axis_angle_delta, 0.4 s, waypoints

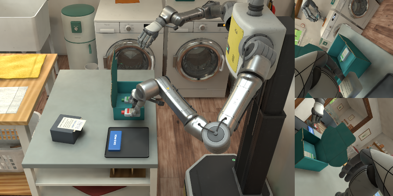R 536 -313 208, 42 10 -90, 59 72 36, 32, tips 15 27 134, 25 75 135, 7 75 135, -11 75 131. L 602 170 115, 40 -1 -92, 3 100 0, 26, tips 13 -19 134, 16 -75 135, 7 -48 68, -11 -46 61. Base. Camera 565 1401 1084, -2 -81 -59, -100 2 0

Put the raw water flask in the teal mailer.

right position: 0.0 0.0 0.0; gripper: 3.2; thumb: 0.0 0.0 0.0; index: 0.0 0.0 0.0; middle: 0.0 0.0 0.0; ring: 0.0 0.1 0.0
left position: 0.4 -9.6 0.9; rotation: -0.08 0.05 1.00 0.5; gripper: 1.1; thumb: 0.3 -2.2 -0.4; index: 0.3 2.0 -0.5; middle: 0.0 0.0 0.0
base: 0.0 0.0 0.0
